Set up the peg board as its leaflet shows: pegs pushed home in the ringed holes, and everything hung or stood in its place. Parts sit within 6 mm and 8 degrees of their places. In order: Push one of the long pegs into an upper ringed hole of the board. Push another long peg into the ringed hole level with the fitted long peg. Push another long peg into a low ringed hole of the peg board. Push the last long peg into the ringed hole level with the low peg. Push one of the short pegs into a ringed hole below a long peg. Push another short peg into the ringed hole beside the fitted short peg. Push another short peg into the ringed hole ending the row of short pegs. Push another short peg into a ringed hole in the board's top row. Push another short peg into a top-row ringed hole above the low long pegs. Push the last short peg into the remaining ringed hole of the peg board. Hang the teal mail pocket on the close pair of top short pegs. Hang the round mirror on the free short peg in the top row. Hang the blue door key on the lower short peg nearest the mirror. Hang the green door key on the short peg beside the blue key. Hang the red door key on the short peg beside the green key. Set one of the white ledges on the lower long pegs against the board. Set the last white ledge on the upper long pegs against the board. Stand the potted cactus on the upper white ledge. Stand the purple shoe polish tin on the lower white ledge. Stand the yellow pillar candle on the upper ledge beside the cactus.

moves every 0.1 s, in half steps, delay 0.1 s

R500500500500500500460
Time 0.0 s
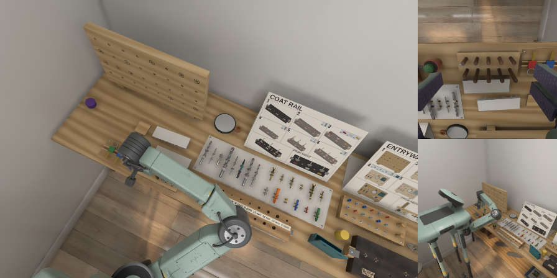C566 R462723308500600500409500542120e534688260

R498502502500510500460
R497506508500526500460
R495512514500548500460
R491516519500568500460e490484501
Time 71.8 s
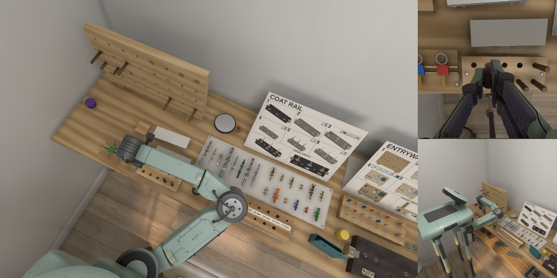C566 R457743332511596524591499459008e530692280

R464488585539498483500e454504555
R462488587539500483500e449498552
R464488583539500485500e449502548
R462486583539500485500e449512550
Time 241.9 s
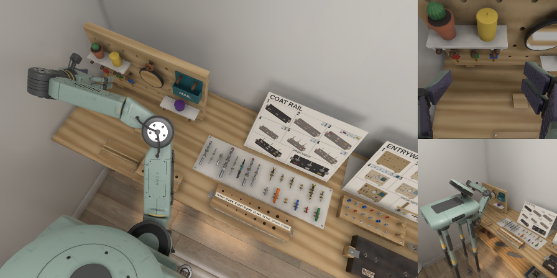C566 R409698393529571564591500459100e476672326

hold
hold
hold
hold
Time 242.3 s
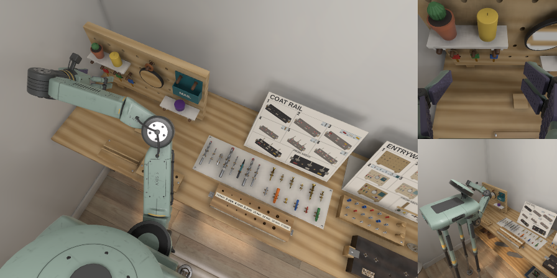C566 R409698393529571565591500459100e476672326

hold
hold
hold
hold
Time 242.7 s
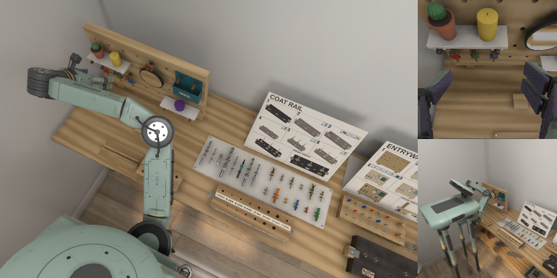C566 R409698393529571565591500459100e476672326

done
